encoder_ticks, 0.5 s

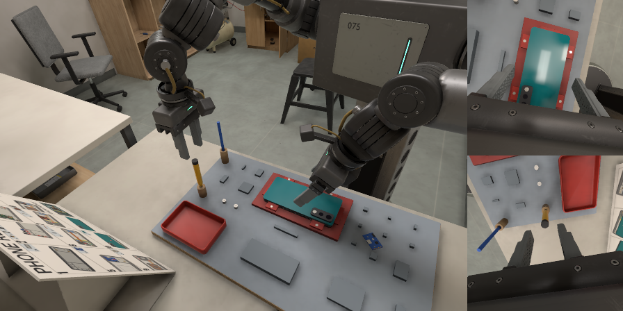R joints 121 2 -131 62 -70 46 38, 635 -137 177, 0 0 -100, 95 32 0, 40. L joints 100 32 -95 120 -59 1 -75, 482 78 90, 12 -45 -88, -96 -27 0, 94. Torso joints 628. Camera 849 308 552, -45 -61 -65, -74 66 -10
3430,2067,558,2756,1255,2569,2485,40,3191,2416,971,3411,1373,2063,1200,94,628

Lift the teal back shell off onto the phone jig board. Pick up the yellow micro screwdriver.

3363,2102,580,2819,1318,2476,2549,40,3149,2455,954,3436,1391,2017,1160,94,628
